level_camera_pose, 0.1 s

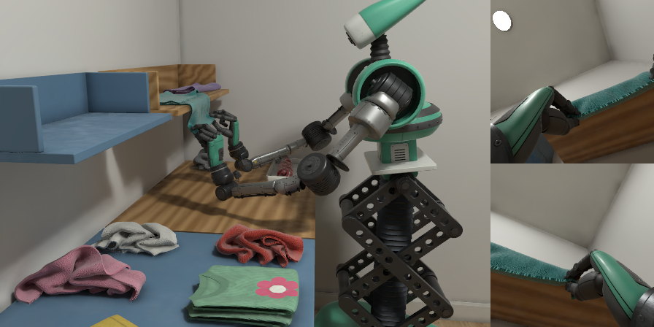R -120 224 1670, -86 -51 -9, 50 -86 7, 0, tips 14 38 125, 25 49 125, 7 50 126, -10 40 59, -21 40 53. L -160 241 1474, -80 -49 36, -45 87 18, 0, tips 15 -40 125, 25 -50 126, 5 -49 124, -10 -40 60, -21 -40 54. Base. Camera 511, 0 23 97, 100 0 0
R470556668414449491550414507000t500500500i500500500m500500500r500500500l500500500 L460560619420451536455587518000t500500500i500500500m500500500r500500500l500500500 B500500500

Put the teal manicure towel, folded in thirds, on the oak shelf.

Rt506536482i493481490m497483489r500501498l500500499 Lt505464481i493518492m499515491r500499497l500499498
